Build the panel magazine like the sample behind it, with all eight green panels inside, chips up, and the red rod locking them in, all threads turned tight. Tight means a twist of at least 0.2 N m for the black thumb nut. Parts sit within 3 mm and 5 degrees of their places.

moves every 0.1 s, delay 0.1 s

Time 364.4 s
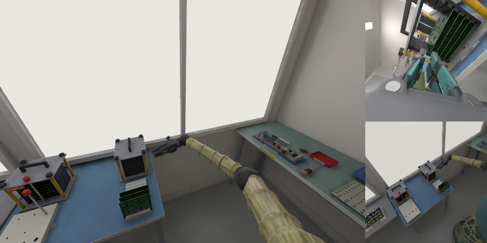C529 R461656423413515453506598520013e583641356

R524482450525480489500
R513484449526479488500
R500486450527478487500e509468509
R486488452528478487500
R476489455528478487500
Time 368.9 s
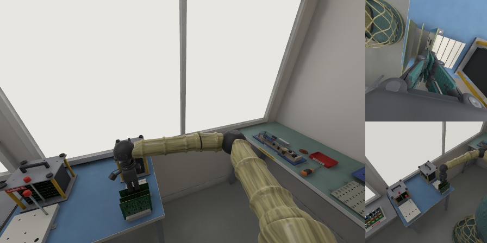C529 R444652358499600498467501594001e564596372

R536500539478517510500e556526489
R541506544475519511500e562531484
R541505545475520512500e555529482
R540506544475520511500e547528481
R540506545475519511500e542526480
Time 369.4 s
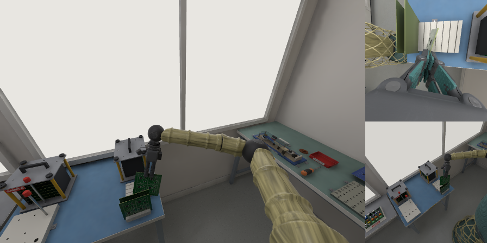C529 R461650377476591465492534594001e590608366

R541506546475520512500e535525481
R540505546475520512500e530524481
R538505546475520511500e520524484
R534506549474520511500
R525507553474520512500
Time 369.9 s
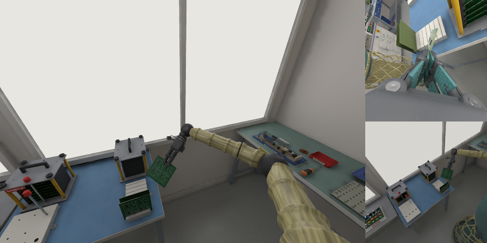C529 R483652402442559444510573567001e607621356

R515509557474520512500
R505510560475519511500
R496511560477519510500
R486510555479518509500
R479509546481515509500
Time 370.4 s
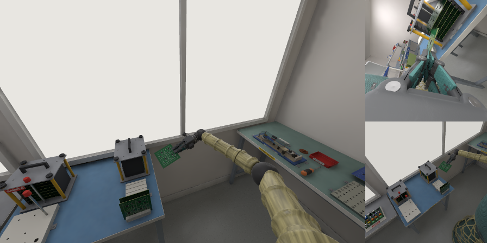C529 R491657433414518452508597523001e598632355

R472506527486511506500
R466503509492507503500
R464500496497503501500
R465499490
R470499489500500500500
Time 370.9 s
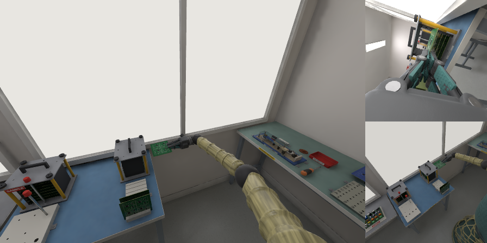C529 R478659446406500466500600501001e581638358

R479500491
R489500495
hold
hold
hold
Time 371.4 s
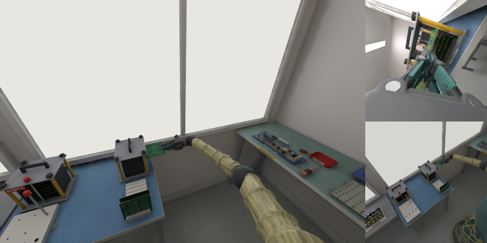C529 R469660443406500466500600501001e579640357

hold
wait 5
R493499498499500501500
R487499496499500502500
R484500494
R485500494
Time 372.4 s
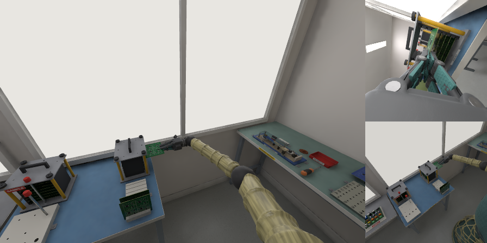C529 R466659442406499466498600500001e577640357

R487499495
R489499496
R493499497
hold
hold
